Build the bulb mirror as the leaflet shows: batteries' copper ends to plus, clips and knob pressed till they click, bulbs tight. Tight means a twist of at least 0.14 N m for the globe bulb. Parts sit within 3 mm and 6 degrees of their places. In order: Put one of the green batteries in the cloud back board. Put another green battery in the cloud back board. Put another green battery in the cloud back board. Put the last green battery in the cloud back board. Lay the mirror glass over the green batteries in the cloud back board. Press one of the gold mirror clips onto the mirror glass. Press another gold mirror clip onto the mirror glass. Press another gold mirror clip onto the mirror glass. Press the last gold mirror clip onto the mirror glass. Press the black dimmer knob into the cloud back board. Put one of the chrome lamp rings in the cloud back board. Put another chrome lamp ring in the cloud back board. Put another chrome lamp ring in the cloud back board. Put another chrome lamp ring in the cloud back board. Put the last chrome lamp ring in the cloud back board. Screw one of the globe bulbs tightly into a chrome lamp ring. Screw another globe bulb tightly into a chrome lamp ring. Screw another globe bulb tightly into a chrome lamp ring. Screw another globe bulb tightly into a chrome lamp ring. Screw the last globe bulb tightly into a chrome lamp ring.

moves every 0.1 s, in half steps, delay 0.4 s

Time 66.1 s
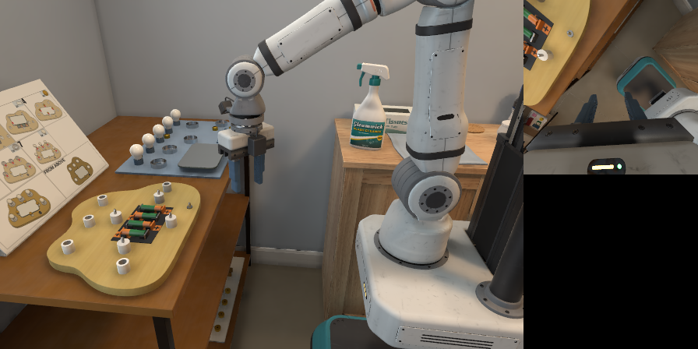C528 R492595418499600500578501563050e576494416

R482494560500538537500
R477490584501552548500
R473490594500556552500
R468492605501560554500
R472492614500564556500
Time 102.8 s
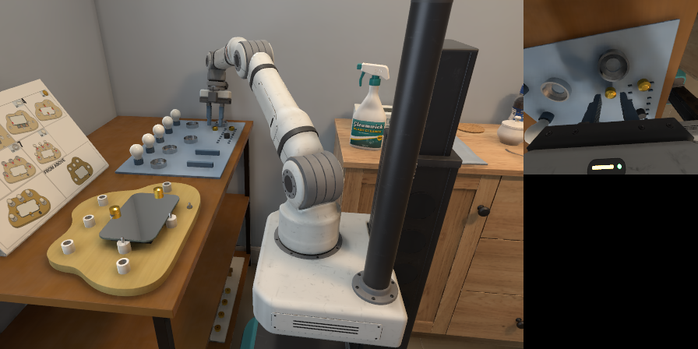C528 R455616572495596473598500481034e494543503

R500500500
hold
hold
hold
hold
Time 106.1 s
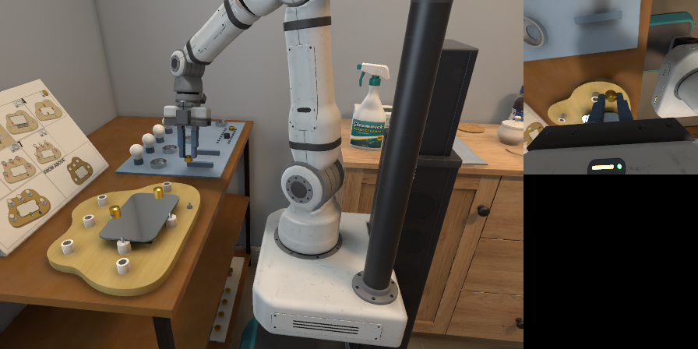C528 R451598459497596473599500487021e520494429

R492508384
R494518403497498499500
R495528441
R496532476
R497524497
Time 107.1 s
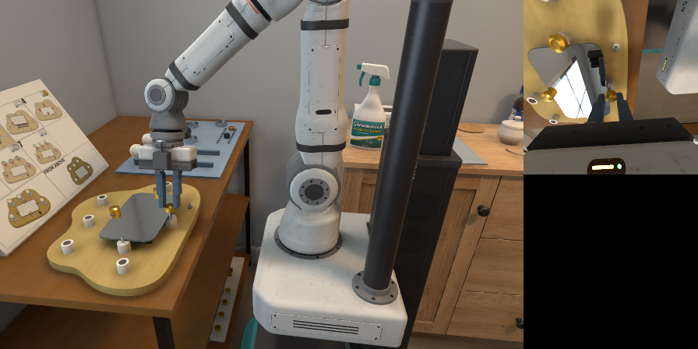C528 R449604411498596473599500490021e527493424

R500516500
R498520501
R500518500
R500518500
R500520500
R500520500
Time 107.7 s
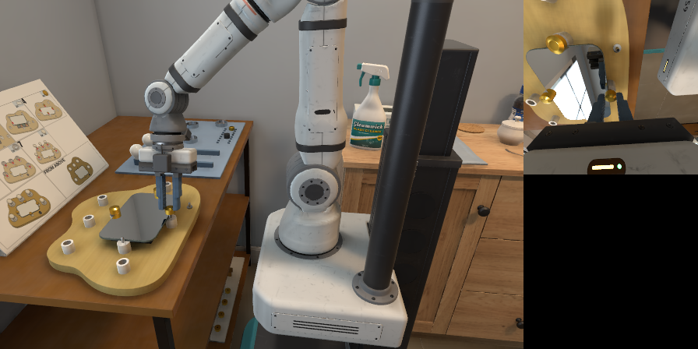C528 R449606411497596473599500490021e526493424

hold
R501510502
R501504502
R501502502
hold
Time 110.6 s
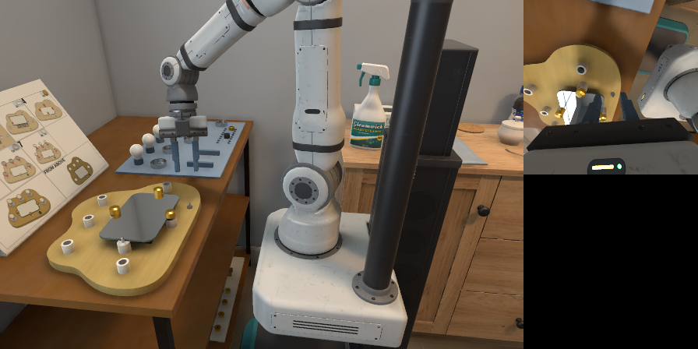C528 R454599447504596472599501517034e523494427

R520500644502468499500
R520502644502466499500
R521502646502466499500
R520502646502466499500
R520502646503468501500
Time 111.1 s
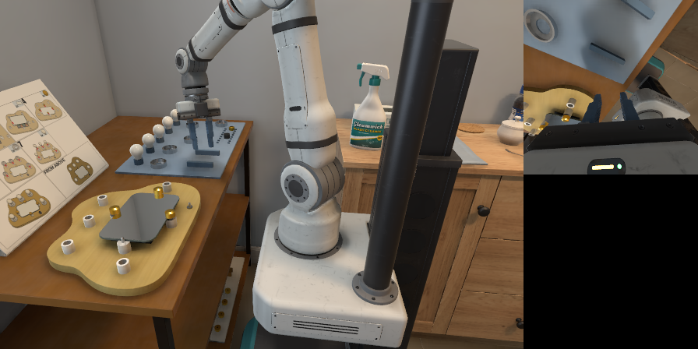C528 R459599483512596475590501544034e511496441

R520502646503468501500
R520502646502466499500
R519502646502466499500
R519502646502466499500
R521502647503468501500
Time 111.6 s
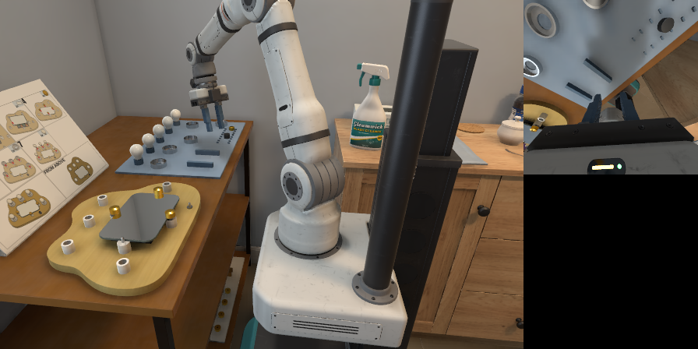C528 R464599519518596479574501567034e502504461

R519510642503468501500
R515538611502474499500
R509566572502482499500
R504570535
R501554513
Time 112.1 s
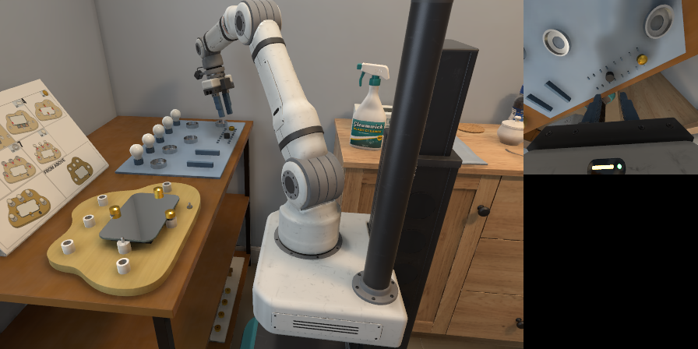C528 R469599556523596485552500585034e497519484

R499532503
hold
hold
hold
R500510500
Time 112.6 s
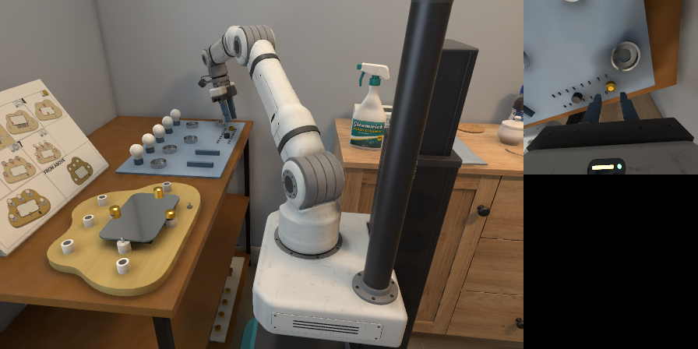C528 R471611572525596489541500591034e495533496

R501520502
R501526502
R500522500
R500512500
R500504500
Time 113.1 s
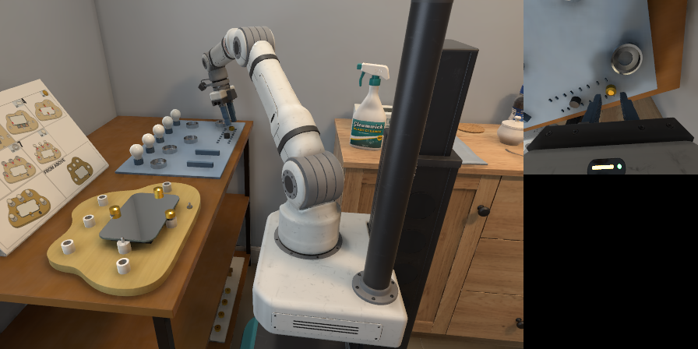C528 R471614572525596489541500591034e495533496

hold
R500500500500500500466
hold
hold
hold
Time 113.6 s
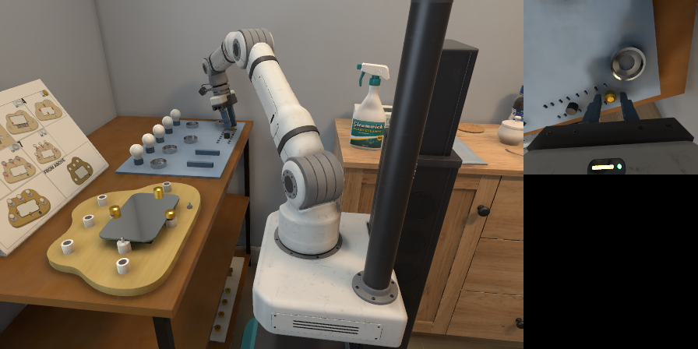C528 R471618573525596489541500591034e494535497

hold
hold
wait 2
R500480500
R499454498
R499420494
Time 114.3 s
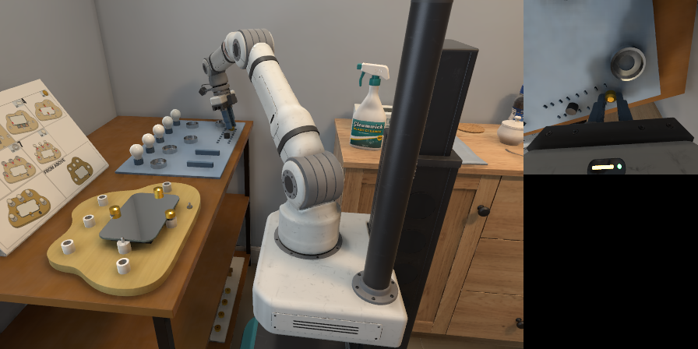C528 R471618573525596489541500591020e494535497

R497406484
R488422446500498500500
R476452404497496499500
R471478375497494499500
R471492369
R472500366500496500500
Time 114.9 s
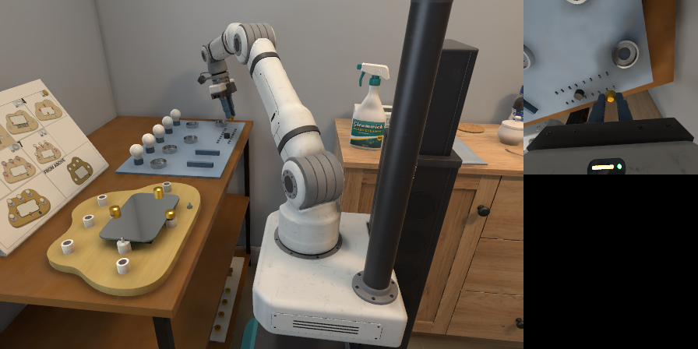C528 R471604571525596489541500591020e495530494

R470500367500496500500
R470500367498496501500
R471500369498496501500
R471500369498496501500
R470500367498496501500
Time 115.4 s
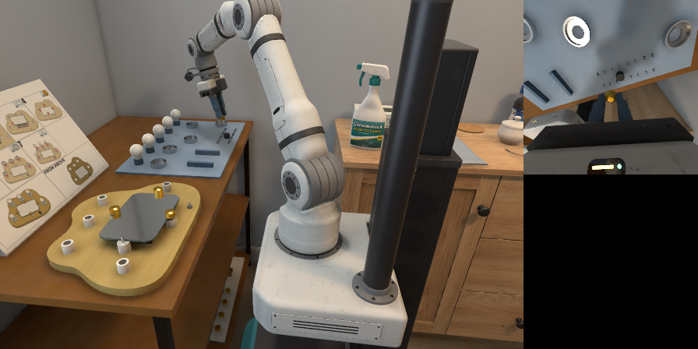C528 R464598543526596490537499593020e497512473

R470500367498496501500
R470500367497496499500
R469500370497496499500
R469500370498496501500
R469500370498496501500
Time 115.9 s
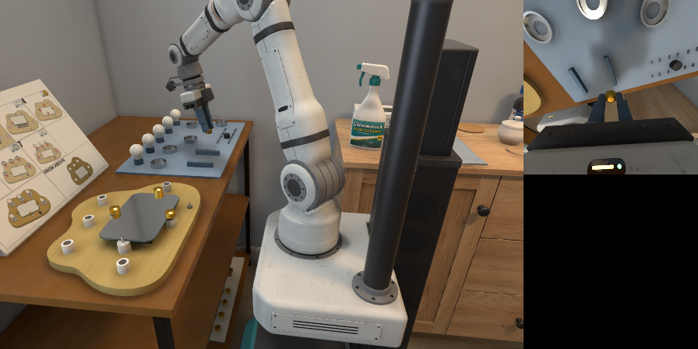C528 R457598509526596491533499594020e501502453

R471500369500496500500
R469500370498496501500
R468500368498496501500
R469500370498496501500
R468500368497496499500
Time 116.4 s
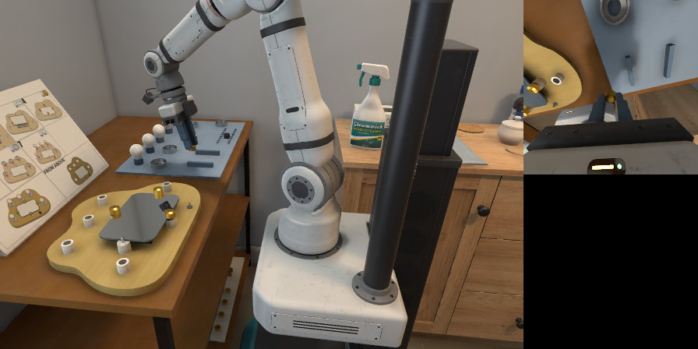C528 R450598476526596492529499596020e505497438

R468500368497496499500
R466500369498496501500
R469500370498496501500
R469498370498496501500
R466500369498496501500
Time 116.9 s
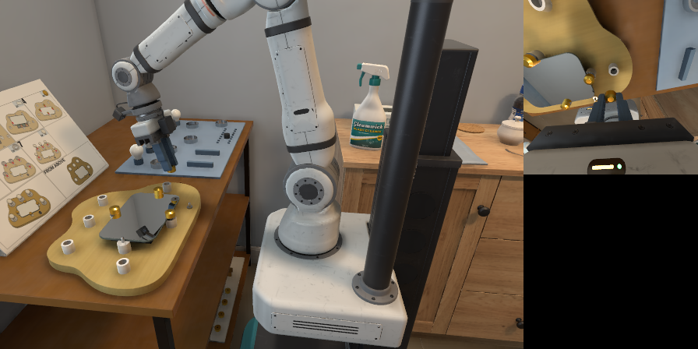C528 R443598443527596494525499597020e507496428

R467502371498496501500
R470508384497496499500
R476518404497496499500
R484530442
R492536477
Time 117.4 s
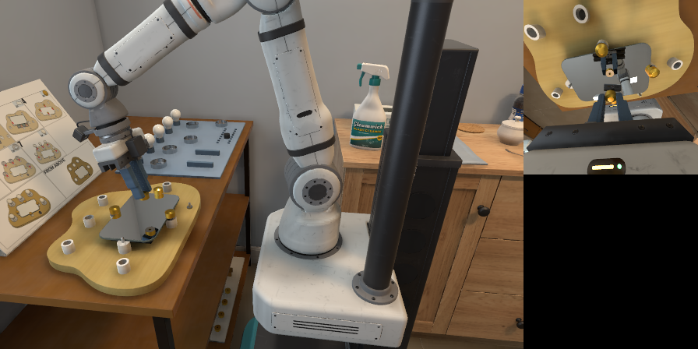C528 R435598410527596495521499598020e502497421

R497526499
hold
hold
hold
R499502498
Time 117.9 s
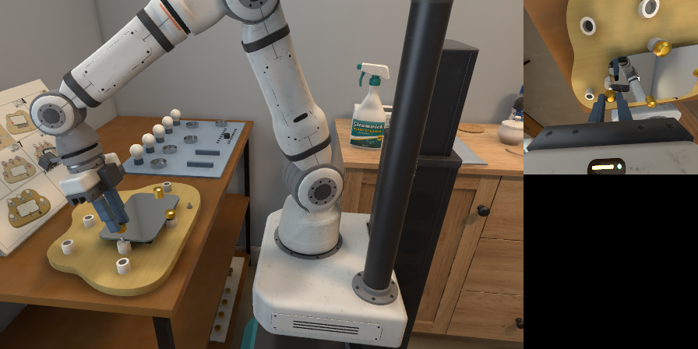C528 R431603390527596495519500598020e493500414

R498504496
R498510496
R499516498
R500518500
R500518500
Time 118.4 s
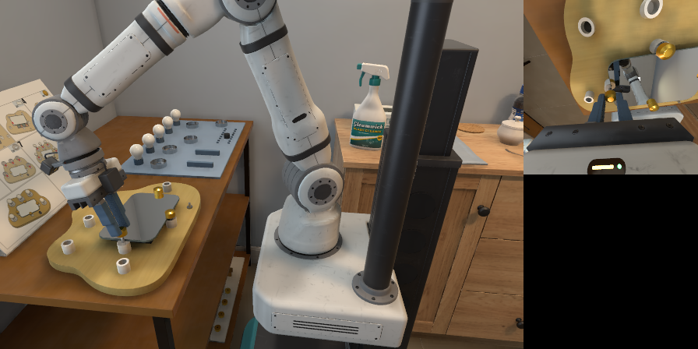C528 R431605390527596495519500598020e493500414

R500518500
R500520500
R500520500
hold
R498510501501500502500
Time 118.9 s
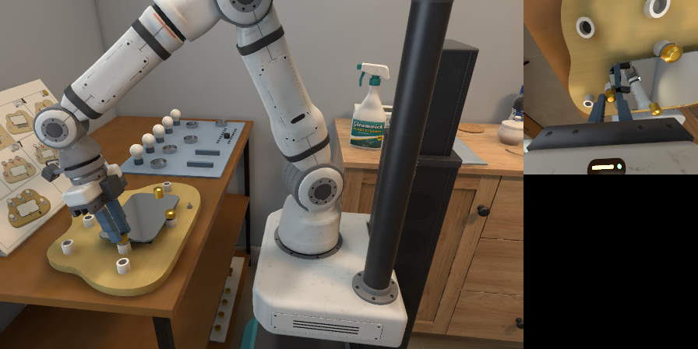C528 R431608390527596495519500598020e491501413

R498504501
R498502501
hold
hold
R500500500500500500500
hold
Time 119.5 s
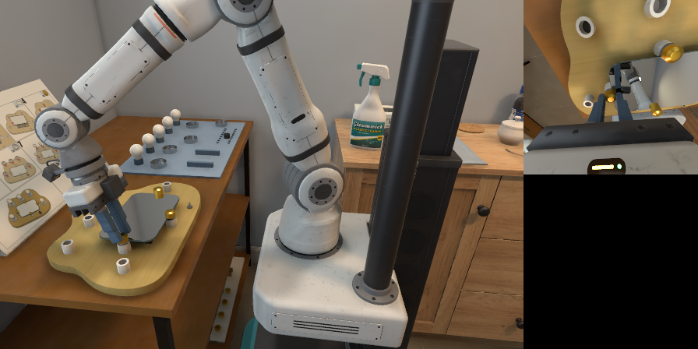C528 R431608390527596495519500598020e491501414

hold
hold
R500500500500500500510
R498500501
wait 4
R500478500
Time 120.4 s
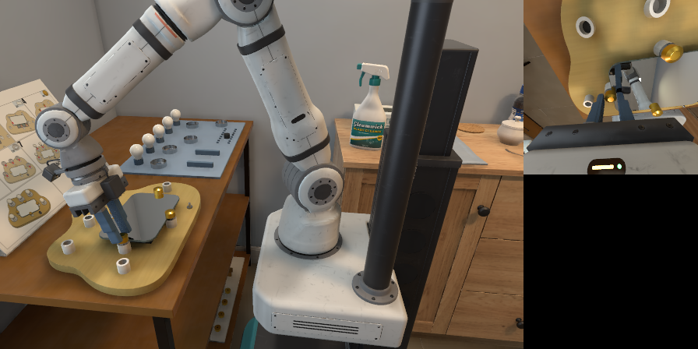C528 R431608390527596495519500598028e491501414

R502458506
R509450535
R517460571500500500504
R525478605
R532492621
R533500629
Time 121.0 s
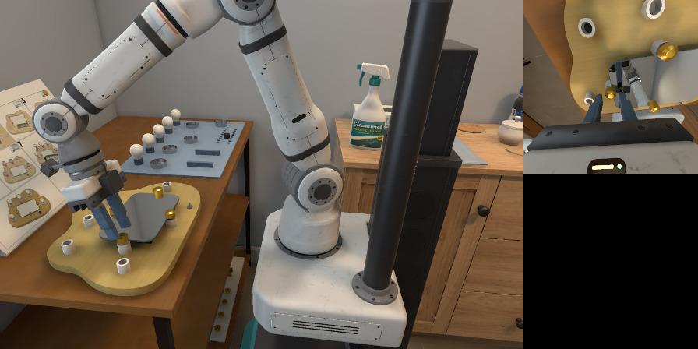C528 R431604390527596495519500598030e493500414

R532500632
R532500632
R533500634
R533502634
R533500634
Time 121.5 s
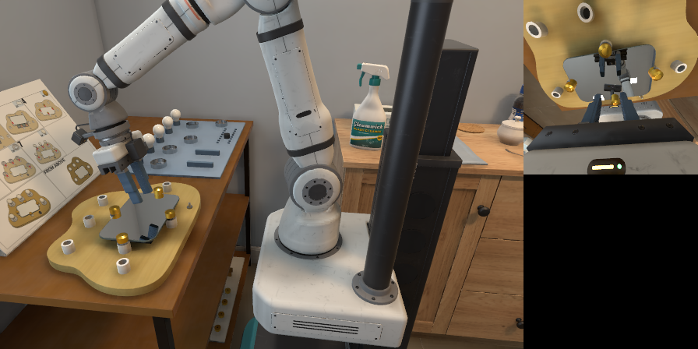C528 R437599415527596494519501598034e503497423

R530500633
R530500633
R531502635503500501500
R531502635
R531500635
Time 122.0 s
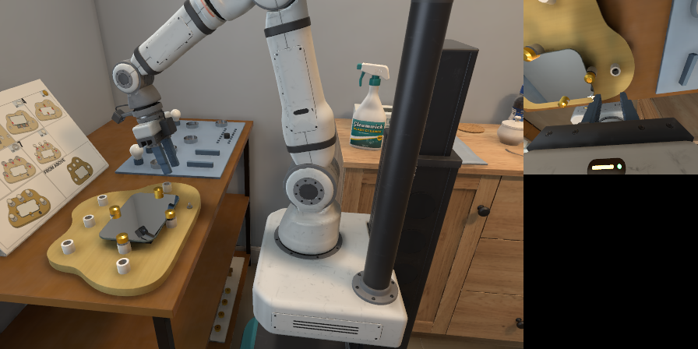C528 R445599449527596494519501598034e507496430

R531500635
R531500635
R531500635
R531500635
R532500636
